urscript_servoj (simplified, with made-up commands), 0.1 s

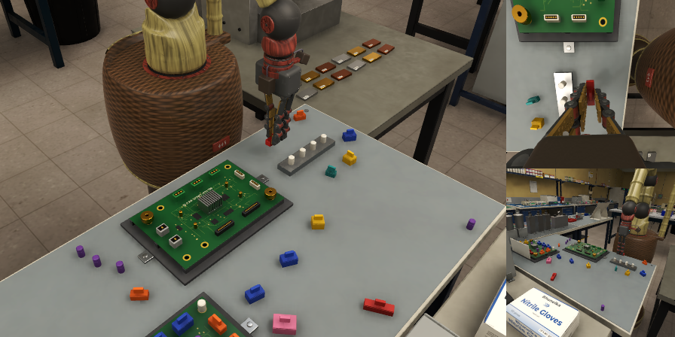R joints 0 -8 41 119 0 27 88, 391 5 945, 0 0 -100, -100 -4 0, 14. Torso joints 253. Base. Camera 994 -690 1610, -53 55 -65, 71 70 1
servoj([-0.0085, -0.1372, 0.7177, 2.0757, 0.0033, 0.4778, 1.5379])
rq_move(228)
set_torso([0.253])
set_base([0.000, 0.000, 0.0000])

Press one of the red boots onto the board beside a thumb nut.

servoj([0.0786, -0.1336, 0.6639, 2.0342, 0.0007, 0.5767, 1.4536])
rq_move(255)
